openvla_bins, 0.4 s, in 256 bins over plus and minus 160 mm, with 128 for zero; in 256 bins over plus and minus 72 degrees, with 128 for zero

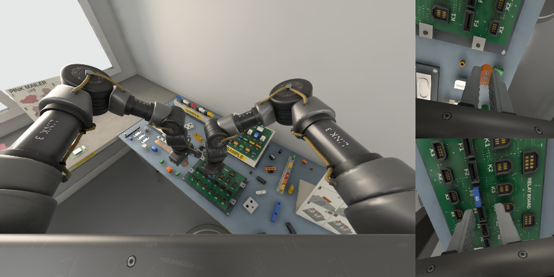R 30 168 682, 0 61 79, 55 -66 52, 30. L -116 122 695, 0 62 78, -59 63 -50, 14. Base. Head 0 52. Camera 740, 0 -62 -79

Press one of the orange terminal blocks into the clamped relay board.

205 116 125 129 101 94 103 177 162 105 128 129 128 0 128 128 128 128 128
